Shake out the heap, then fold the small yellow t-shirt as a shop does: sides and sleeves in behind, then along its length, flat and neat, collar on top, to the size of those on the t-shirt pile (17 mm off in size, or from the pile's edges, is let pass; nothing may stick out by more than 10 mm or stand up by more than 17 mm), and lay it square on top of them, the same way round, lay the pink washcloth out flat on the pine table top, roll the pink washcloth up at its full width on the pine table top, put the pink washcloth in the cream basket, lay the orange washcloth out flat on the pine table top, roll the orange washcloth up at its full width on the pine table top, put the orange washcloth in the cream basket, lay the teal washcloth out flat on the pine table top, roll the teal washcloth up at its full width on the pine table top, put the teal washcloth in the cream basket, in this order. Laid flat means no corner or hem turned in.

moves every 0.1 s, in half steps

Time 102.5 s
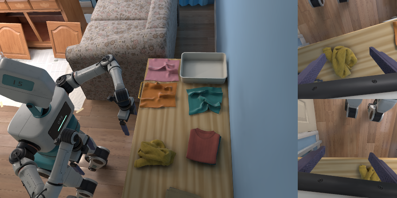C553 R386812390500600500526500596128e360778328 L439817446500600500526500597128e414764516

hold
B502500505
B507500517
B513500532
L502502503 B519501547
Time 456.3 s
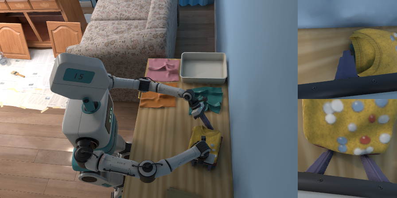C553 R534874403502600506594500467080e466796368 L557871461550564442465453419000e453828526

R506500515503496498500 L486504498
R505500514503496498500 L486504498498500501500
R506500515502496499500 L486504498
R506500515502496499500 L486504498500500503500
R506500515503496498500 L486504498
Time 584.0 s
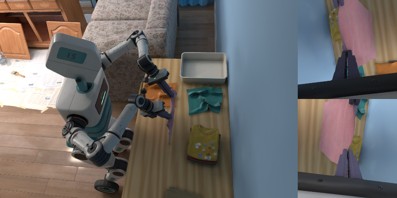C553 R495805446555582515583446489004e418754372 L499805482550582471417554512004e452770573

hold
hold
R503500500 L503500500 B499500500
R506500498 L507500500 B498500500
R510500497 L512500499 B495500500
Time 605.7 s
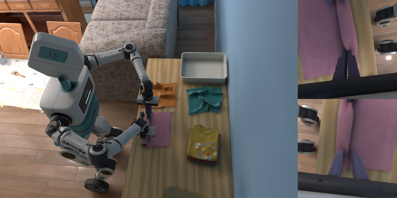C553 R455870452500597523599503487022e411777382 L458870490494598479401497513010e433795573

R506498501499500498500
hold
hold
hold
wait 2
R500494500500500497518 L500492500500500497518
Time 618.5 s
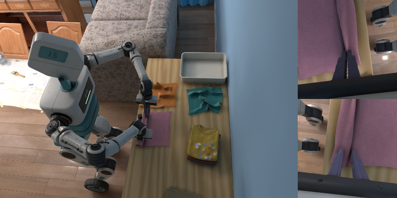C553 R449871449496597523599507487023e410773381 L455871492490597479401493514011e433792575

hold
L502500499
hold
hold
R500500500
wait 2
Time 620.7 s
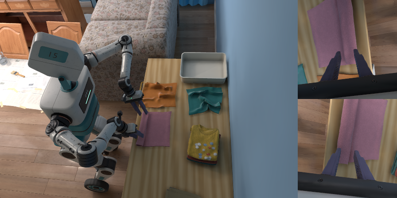C553 R444862451539590517592462488038e403764376 L450862492533590472408538512038e428786585

R502500499500500500500
hold
R500502500500500500505 L498500501500500500505
R496504501500500497500 L496502501500500497500
R488506501500500493500 L491506501500500493500
R484510502499500491497 L487512502500500490497
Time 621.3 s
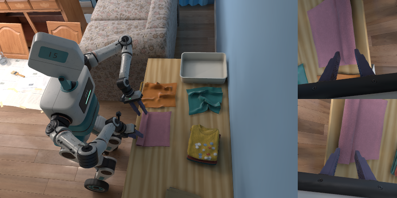C553 R443863451542589517590459488043e403765375 L449863493536589472409541512043e428787585

R484514502499500488500 L487514502499500488500
R488518501498500487500 L490516500500502486500
R494518502500500486507 L493520500498500484500
R498520501500500490500e507542495 L498522501
R500522500e505536497 L500522500
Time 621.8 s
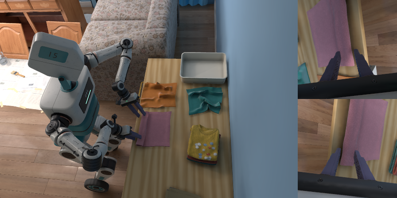C553 R441867451551584516586450488040e405774375 L447867493545584471414550511040e428793584

R504518499e503522498 L504518499
R504512499 L504514499
R502506499
R500502500
L500500500
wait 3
R500502500500500500488 L500502500500502500488
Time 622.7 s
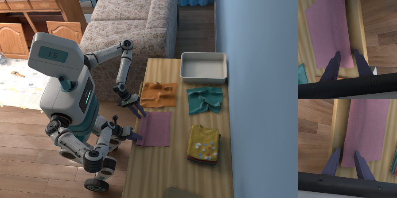C553 R441870451551584516586450488040e406777374 L447870493545584472414550511040e428795584

hold
R500504500499498498500
R500504500 L501504502
hold
hold
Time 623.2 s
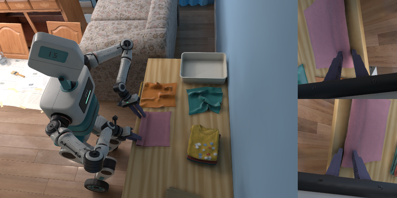C553 R441871451552584516586449489028e406778375 L447871493545584471414550512028e428795584

hold
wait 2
R500502500500500503488 L499502498499500498488
hold
R502502499500502500500 L500504500500498500500
R500504497
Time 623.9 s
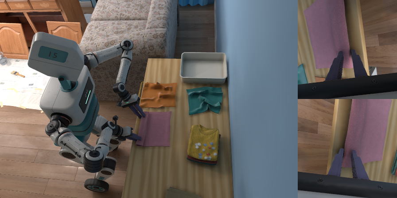C553 R441872451551585516586450488016e406778375 L447872493546584471414550511016e428795584

hold
hold
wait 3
R501500502500500500496 L500502500500500500496
hold
L500502500
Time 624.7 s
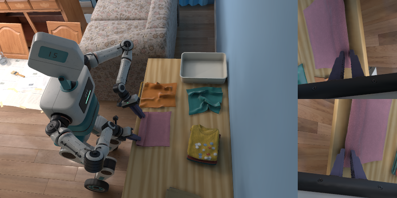C553 R441872451551585515586450488013e406778375 L447872493546584471414550511012e428796584

R500502500 L500502500
R500502500500498500497 L500502500498500501497
hold
R500500500500500500497 L500500500500500500497
hold
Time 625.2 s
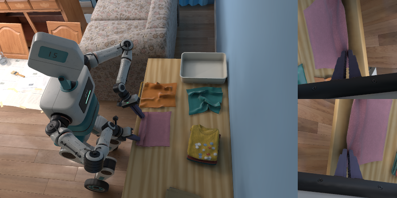C553 R441872451551585516586450489005e406778375 L447872493546584471414550511007e427796584

hold
hold
R497498500502500506497 L498502501503500508500
R494494502502500513500 L497498502503500515500
R491492501501500519500 L492494503502500520500
R491490501503500525506 L490492503504500527500e505466497
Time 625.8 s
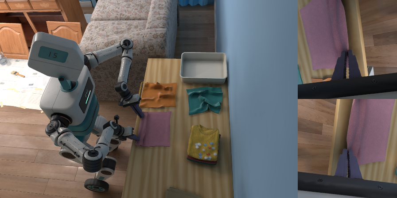C553 R440871451544588517590458488004e405775375 L447871493538588472410542512007e428793584

R493490500503500532500 L493492500505500531500
R497490500506500535500e493476500 L497492500504500534500
R501492502506500535500e497498495 L500492500504500537497
R503492500507500534500 L502492499501500536500
R502494499508500536500 L504492499501500536500
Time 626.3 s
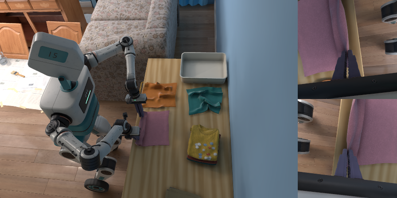C553 R440869451515597521598488487004e404771374 L446869493508597476402511513005e429787582

R504496499508500536500 L504494499501500536506
R506496501508500536500 L504496499501500536500
R506496501507500534500 L504496499501500536500
R504496499507500534500 L504496499501500536500
R504498499507500534500 L504496499501500536500
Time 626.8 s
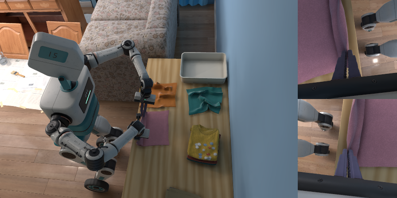C553 R441867451482594529597522487004e408778377 L447868493475594477403477513006e433790575

R504498499507500534500 L504498499500498534500
R506498501507502534500 L507498500502498533500
R510498500506502533500 L509498499503500532500
R513500498505500528500 L513498498504500529500
R519500499502500516500 L519500499
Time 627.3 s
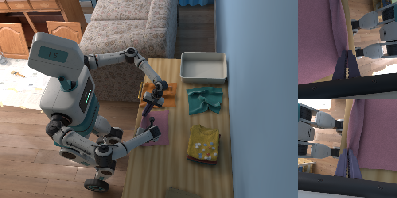C553 R444867451455582535585552489004e415788387 L450867493447582478415448512006e437796562

R526502499498500501500 L523502498
R528502497496498491500 L525504497501500492500
R529504496495498486500 L528506497501502484500
R530506498494498482500 L529506499502502479500
R532508497493498476500e497474495 L529506499501502474500
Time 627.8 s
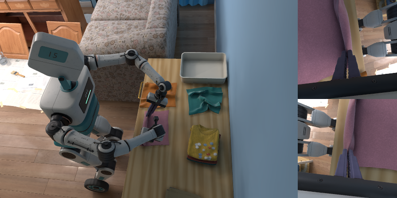C553 R451867451460586532589545489004e417787391 L457868492453586480412455512006e438795559

R528510495492500471500 L526510499501502470500
R522510497491500467500 L522512499498500467500e493476535
R519508499492500469500 L519510499498500467500
R514508500495500472500 L514508500499500471500
R509508499497500478500 L509508499499500478500
